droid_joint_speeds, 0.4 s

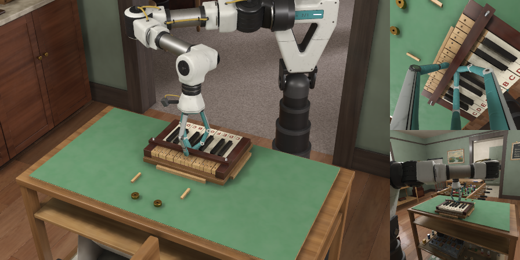R joints 71 90 -73 133 81 -85 -106, 421 -437 71, 10 -5 -99, -86 50 -11, 16, tips 0 -23 199, 6 9 196, -6 9 196. Torso joints 340. Base. Camera 1845 -456 1072, -84 2 -54, 4 100 -3

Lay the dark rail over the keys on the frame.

[0.00, 0.00, 0.00, 0.00, 0.00, 0.00, 0.00, 0.87, 0.000, -0.011, 0.001, 0.008, 0.008, 0.001, -0.008, 0.008, 0.001, 0.000, 0.000, 0.000, 0.000]
